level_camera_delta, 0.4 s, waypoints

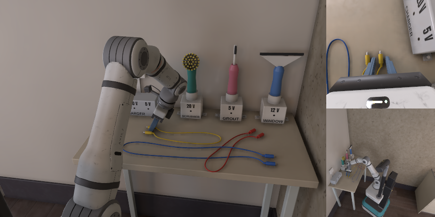R -79 633 967, -45 89 11, 24 1 97, 28. Base. Camera 648, -3 49 87, 100 6 0

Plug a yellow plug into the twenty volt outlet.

R500499499499500500472 B500500500
